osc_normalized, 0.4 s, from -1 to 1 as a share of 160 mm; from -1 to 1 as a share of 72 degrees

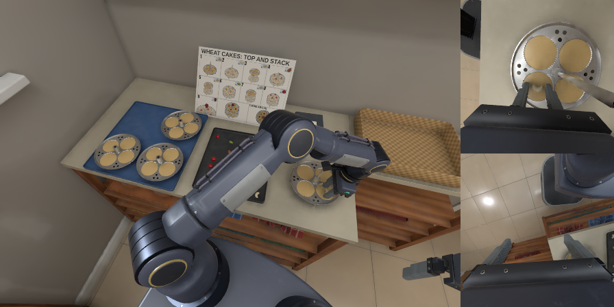R 243 -316 266, 0 0 -100, 0 100 0, 110. L 500 -124 43, -5 17 -98, 96 27 0, 34. Base. Head 27 54. Camera 37 31 739, 52 27 -81, 45 -89 0

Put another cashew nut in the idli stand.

[0.000, 0.000, 0.000, 0.000, 0.000, 0.000, -1.00, -0.066, 0.003, 0.241, 0.001, 0.001, 0.037, 0.54, 0.000, 0.000, 0.000, 0.000, 0.000]
